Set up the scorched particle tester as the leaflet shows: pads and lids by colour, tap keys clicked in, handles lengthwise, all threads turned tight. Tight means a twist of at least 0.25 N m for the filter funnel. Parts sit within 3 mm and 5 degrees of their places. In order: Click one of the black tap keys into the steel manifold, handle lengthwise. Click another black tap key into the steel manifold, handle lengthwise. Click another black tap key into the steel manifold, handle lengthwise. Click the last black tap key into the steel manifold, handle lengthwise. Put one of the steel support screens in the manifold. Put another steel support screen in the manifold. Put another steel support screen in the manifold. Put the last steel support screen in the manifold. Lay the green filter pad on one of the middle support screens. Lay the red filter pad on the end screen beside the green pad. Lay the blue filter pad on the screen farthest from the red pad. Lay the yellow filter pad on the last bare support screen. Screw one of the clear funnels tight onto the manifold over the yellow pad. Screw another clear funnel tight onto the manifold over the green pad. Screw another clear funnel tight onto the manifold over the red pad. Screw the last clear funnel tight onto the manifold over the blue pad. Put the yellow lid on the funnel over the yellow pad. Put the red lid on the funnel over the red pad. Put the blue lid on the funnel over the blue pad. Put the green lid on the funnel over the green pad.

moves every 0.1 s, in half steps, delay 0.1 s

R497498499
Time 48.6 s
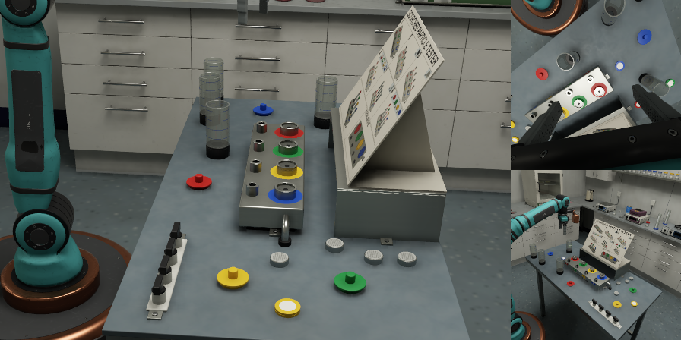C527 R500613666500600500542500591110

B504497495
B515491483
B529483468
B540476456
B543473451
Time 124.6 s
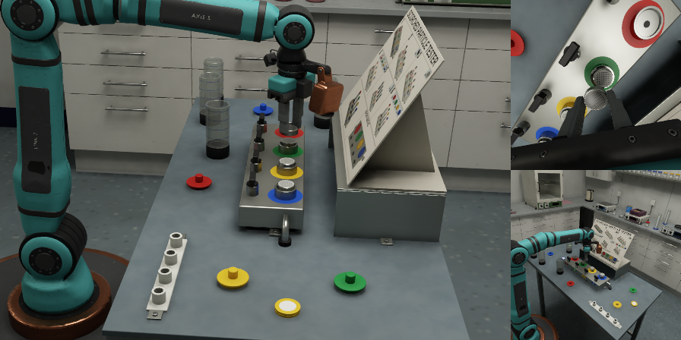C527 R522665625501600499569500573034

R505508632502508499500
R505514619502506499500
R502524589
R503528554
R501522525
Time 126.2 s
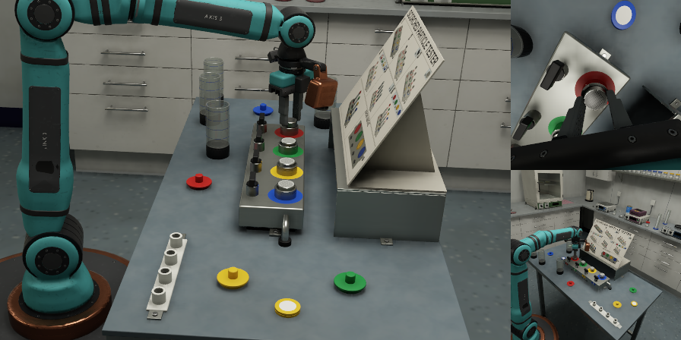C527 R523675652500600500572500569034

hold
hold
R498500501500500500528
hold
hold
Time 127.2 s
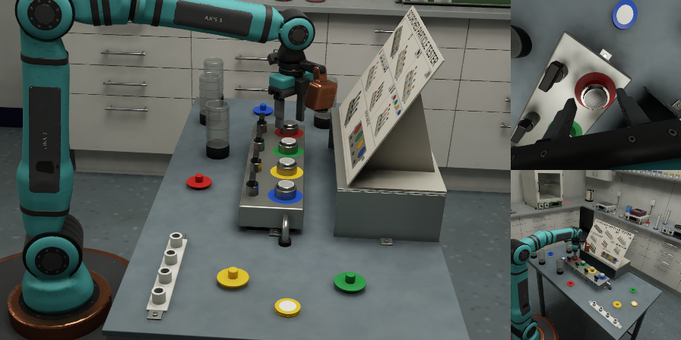C527 R524673653500600500572500569062

R509450560
R515462588500496500500
R521480610500486500500
R522496624500472500500
R523508628502462499500
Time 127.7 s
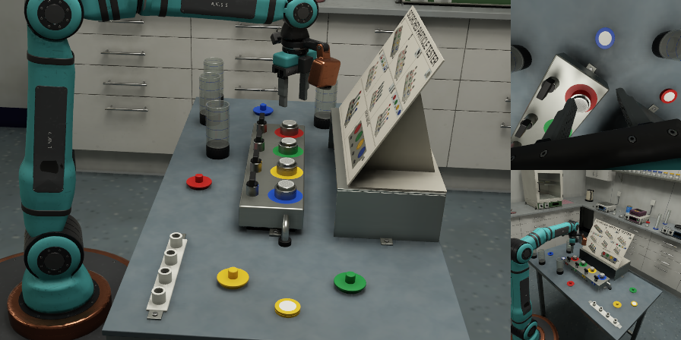C527 R527665669500600500569500572062

R523514628502458499500
R523518628502456499500
R523522628502454499500
R527524626502454499500
R531526625502454499500
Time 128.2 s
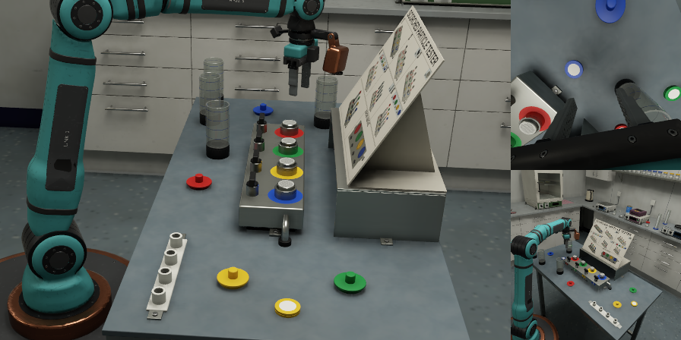C527 R532669698500600500542500591062

R540526622502456499500
R547526617502456499500
R554524602500458500500
R560522584500462500500
R568518558502466499500
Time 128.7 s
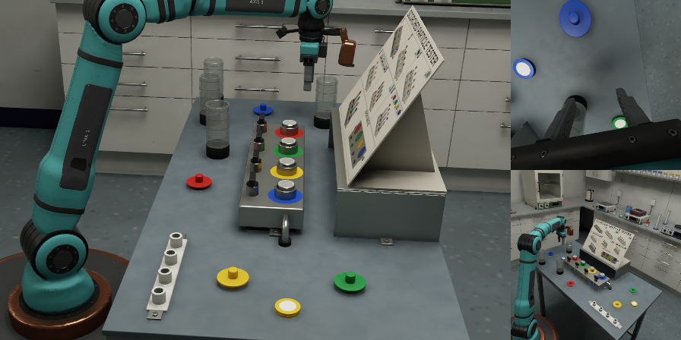C527 R542675723500600500510500600062

R574514533502470499500
R581512507502470499500
R591510486502466499500
R597518473502464499500
R597530467500464500500
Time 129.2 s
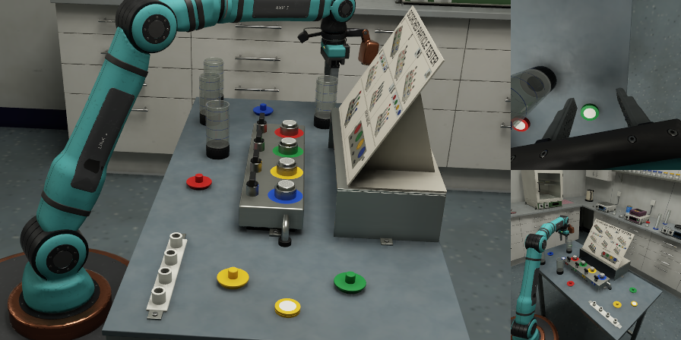C527 R560679728500600500484500599062

R579540471500472500500
R548544480
R520534491499492498500
R503518497
hold
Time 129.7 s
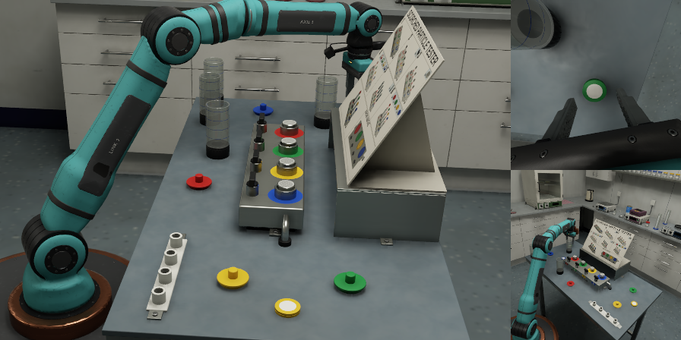C527 R574687724500600500468500595062

hold
hold
R497518499
R497536497
R499542496
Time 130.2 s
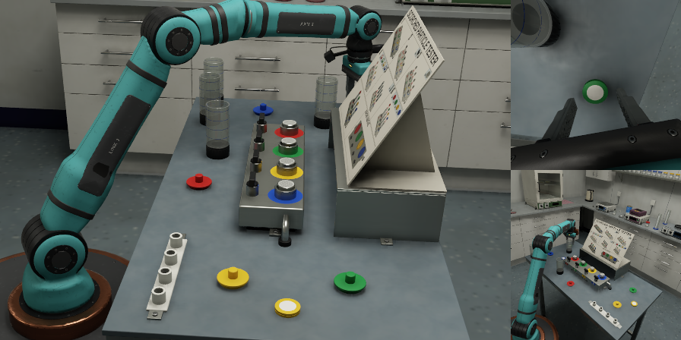C527 R574691723500600500468500595062

R499530498
R497514499
hold
hold
hold
hold
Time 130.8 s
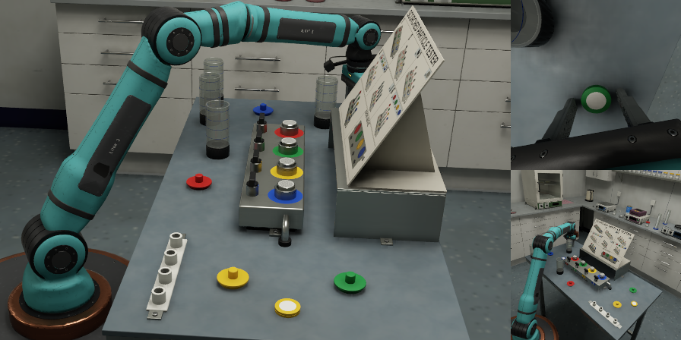C527 R574695723500600500468500595062

R498498501500500500460
R498498501500500500460
R497498499500500500460
R497496499500500500490
R497494499502500499490
R497478499502500499490
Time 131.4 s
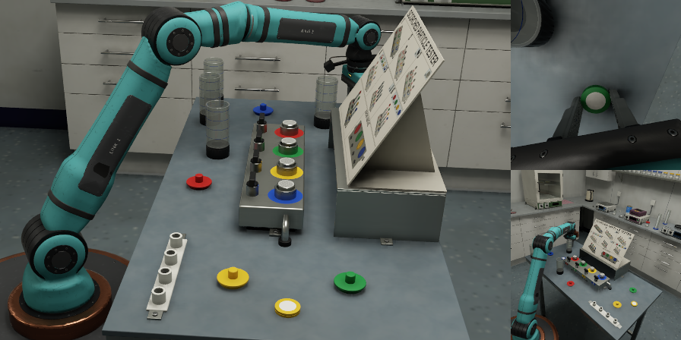C527 R574695723500600500468500595043

R497456499
R494422496500496500500
R489396493500492500500
R483378487500490500500
R475374479500488500500
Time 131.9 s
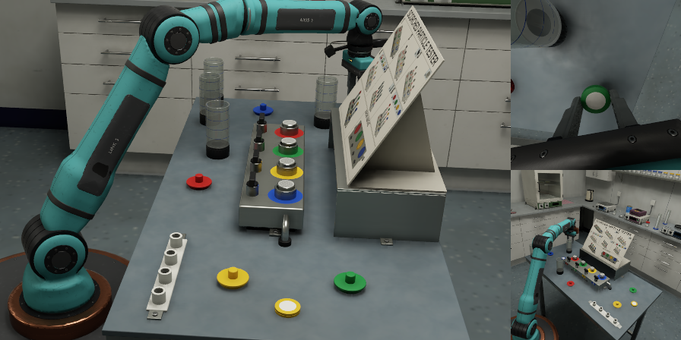C527 R573679722500600501465499594043

R467384467498488501500
R457398458498486501500
R442416446500486500500
R430432436500486500500
R417454424500486500500
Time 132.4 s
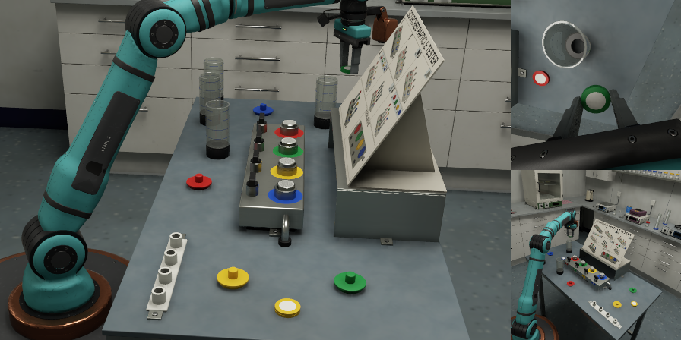C527 R563658712500600501455499589043

R412476417500486500500
R410494409500486500500
R409502401500486500500
R411506396500486500500
R415508390498486501500
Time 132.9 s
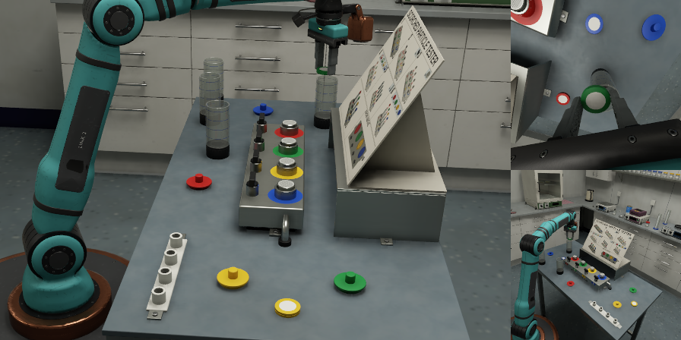C527 R544656692500600501446499584043

R424508385498484501500
R433508380498484501500
R442508376500484500500
R449508372500486500500
R457508369500486500500
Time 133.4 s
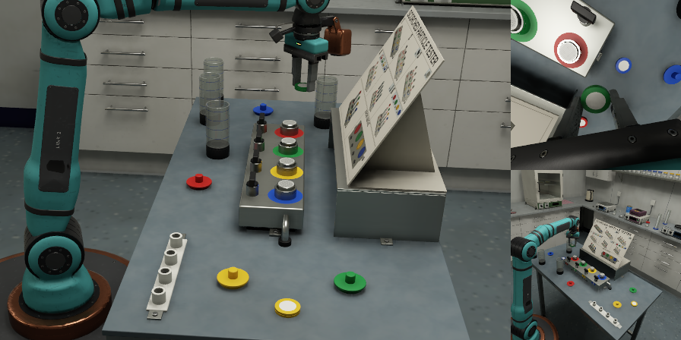C527 R530659665500600501436499577043

R462508367497484499500
R469512367497484499500
R471516368497484499500
R473526374498486501500
R475536386498490501500
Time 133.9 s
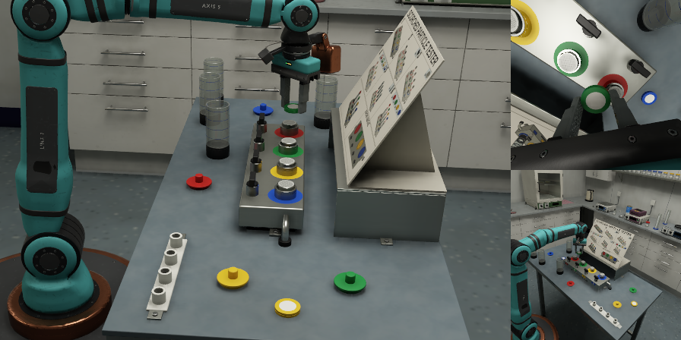C527 R523662636500600501427499569043

R483542417498494501500
R489540451
R495528481
hold
R497502499
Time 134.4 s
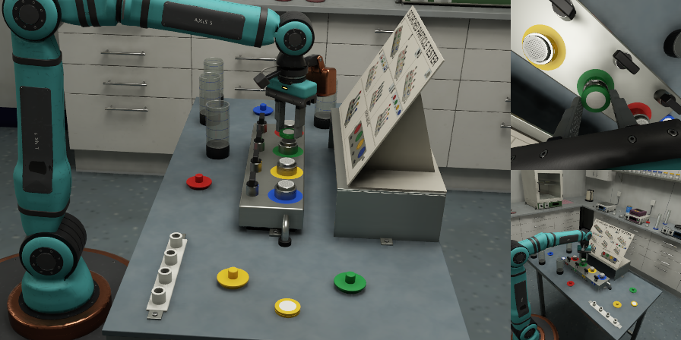C527 R521670625499600500426499567043

hold
hold
R497502499
R498508501
R498512501
R498512501
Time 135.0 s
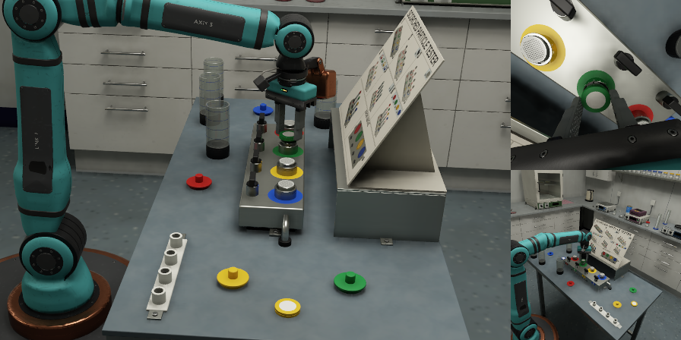C527 R521672625499600500426499567043

R497512499
R496512499
R496508499
hold
hold
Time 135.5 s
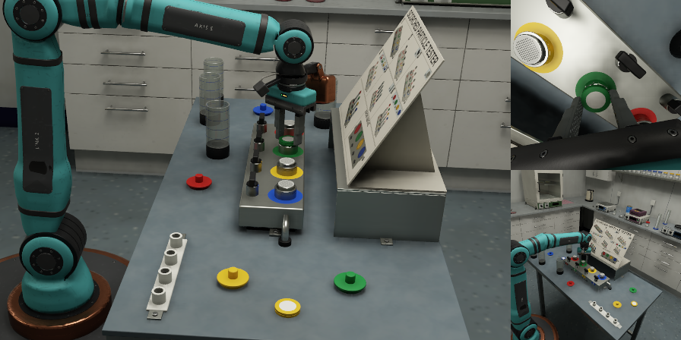C527 R521674625500600500426500567043

R498500501500498500519
hold
hold
R497496499
R497492499
